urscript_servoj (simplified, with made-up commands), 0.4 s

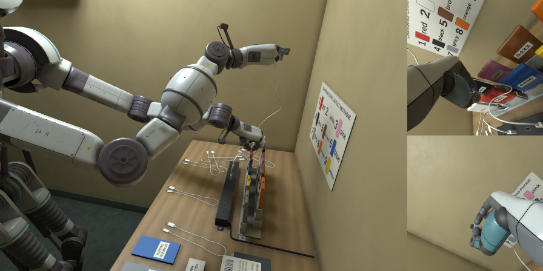R joints 77 10 -43 83 -5 -52 135, 967 82 629, 70 71 -1, 71 -70 -1, 2, tips 23 42 132, 27 73 136, 9 56 78. L joints 67 18 -52 73 4 -71 23, 932 125 200, 24 46 -86, -96 22 -15, 0, tips 21 -47 153, 25 -69 155, 9 -56 78. Torso joints 542. Base. Camera 611 -797 718, 9 89 -44, 100 -10 2
right: servoj([1.3369, 0.1758, -0.7483, 1.4535, -0.0903, -0.9071, 2.3592])
right: rq_move(252)
right: set_thumb([0.023, 0.042, 0.132])
right: set_index([0.027, 0.073, 0.136])
right: set_middle([0.009, 0.056, 0.078])
left: servoj([1.1759, 0.3067, -0.9077, 1.2816, 0.0724, -1.2444, 0.3936])
left: rq_move(255)
left: set_thumb([0.021, -0.047, 0.153])
left: set_index([0.025, -0.069, 0.155])
left: set_middle([0.009, -0.056, 0.078])
set_torso([0.542])
set_base([0.000, 0.000, 0.0000])

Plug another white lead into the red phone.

right: rq_move(255)
right: set_thumb([0.025, 0.050, 0.129])
right: set_index([0.028, 0.066, 0.133])
left: servoj([1.1676, 0.2901, -0.9037, 1.2588, 0.0342, -1.2506, 0.4431])
left: rq_move(254)
left: set_thumb([0.023, -0.061, 0.149])
left: set_index([0.027, -0.055, 0.150])
set_base([0.000, 0.000, -0.0004])
